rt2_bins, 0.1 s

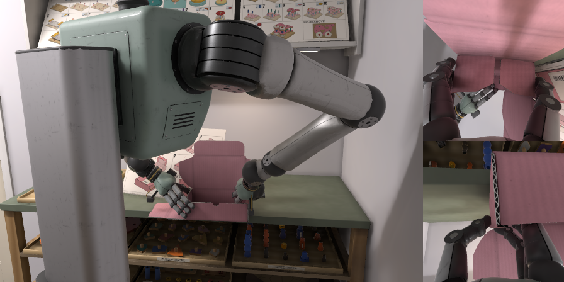R 529 29 55, 58 49 -65, -64 77 0, 16, tips 0 -11 140, 23 12 147, 0 23 147, -23 6 145. L 408 197 42, 44 -63 -64, 82 57 -1, 126, tips 0 81 141, 23 -72 148, 0 -74 146, -23 -75 146. Base. Camera -431 -592 508, 76 62 -21, 63 -78 -2

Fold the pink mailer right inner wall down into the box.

0 128 128 127 128 128 128 252 128 128 128 128 128 128 128 128 128 128 128 128 128 128 128 128 128 128 8 128 127 129 128 128 128 128 128 128 128 128 128 128 128 128
